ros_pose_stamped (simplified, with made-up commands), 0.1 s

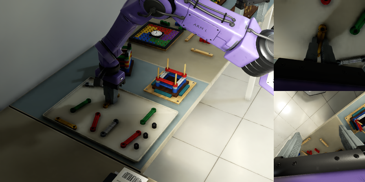R 359 8 1042, 0 0 -100, 0 100 0, 94. L 474 490 797, 0 0 -100, 87 49 0, 15. Base. Camera -453 886 1622, 69 -37 -62, -48 -88 0
right_pose: {position: {x: 0.3586, y: 0.0076, z: 1.0417}, orientation: {x: 0.000, y: 1.000, z: 0.000, w: 0.000}}
right_gripper: {position: 0.0940}
left_pose: {position: {x: 0.4741, y: 0.4902, z: 0.7974}, orientation: {x: -0.506, y: -0.862, z: 0.001, w: 0.001}}
left_gripper: {position: 0.0146}
base: {forward: 0.0000, left: 0.0000, turn_left: 0.000}

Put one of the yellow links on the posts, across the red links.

right_pose: {position: {x: 0.3587, y: 0.0075, z: 1.0417}, orientation: {x: 0.000, y: 1.000, z: 0.000, w: 0.000}}
left_pose: {position: {x: 0.4743, y: 0.4905, z: 0.7981}, orientation: {x: -0.506, y: -0.862, z: 0.001, w: 0.001}}
left_gripper: {position: 0.0096}
base: {forward: 0.0001, left: 0.0000, turn_left: 0.000}
